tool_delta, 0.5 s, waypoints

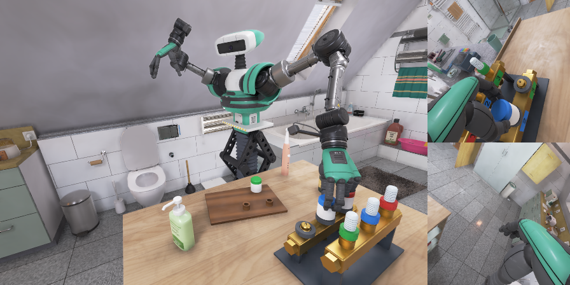R -212 -3 949, 0 100 0, -89 0 -46, 96, tips 15 -12 123, 21 106 124, 4 106 125, -13 107 122, -28 104 102. L 280 341 441, -1 100 0, 22 1 98, 35, tips 15 -21 124, 25 -71 125, 6 -71 125, -10 -42 56, -22 -41 51. Base. Camera 1393, -2 34 94, 100 7 0

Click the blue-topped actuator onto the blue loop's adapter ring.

R500500500 L500500517500500500485t506455481i497524492m499523491r500500500l501501501 B500500500
